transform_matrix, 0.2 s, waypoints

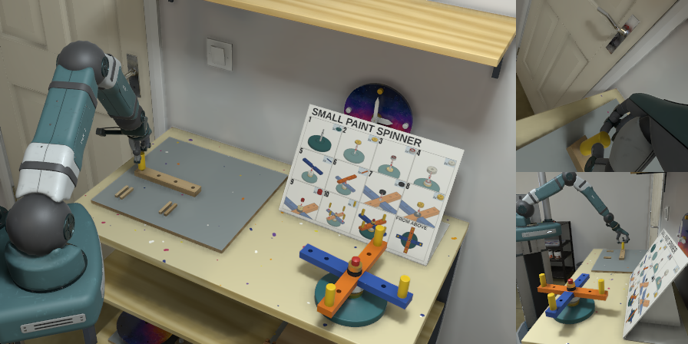R 301 608 70, 0 0 -100, 39 92 0, 7, tips 18 31 106, 18 62 108, 6 44 68. Camera 171 -995 1135, 23 78 -57, 96 -27 2
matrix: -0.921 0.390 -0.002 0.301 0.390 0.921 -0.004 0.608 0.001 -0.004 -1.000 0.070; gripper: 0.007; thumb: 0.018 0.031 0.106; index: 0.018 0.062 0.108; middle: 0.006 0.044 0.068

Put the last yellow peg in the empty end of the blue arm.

matrix: -0.915 0.402 -0.002 0.307 0.402 0.915 -0.004 0.598 0.001 -0.004 -1.000 0.095; gripper: 0.000; thumb: 0.018 0.035 0.104; index: 0.019 0.056 0.105; middle: 0.006 0.044 0.065
